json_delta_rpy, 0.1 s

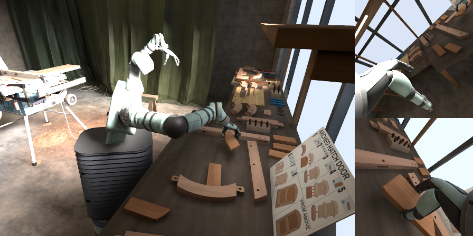R 611 -297 83, 1 1 -100, 100 -1 1, 53, tips 13 6 105, 17 72 105, 3 72 105. L 397 390 347, 0 0 -100, -96 29 0, 81, tips 13 10 103, 18 -89 104, 3 -90 105. Base. Camera 167 -1163 641, 16 89 -43, 98 -17 1

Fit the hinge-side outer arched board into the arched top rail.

{"right": {"position": {"x": -9.5, "y": -27.2, "z": -2.2}, "rotation": {"roll": 0.0, "pitch": 0.3, "yaw": -4.9}, "grip": 0.48}}
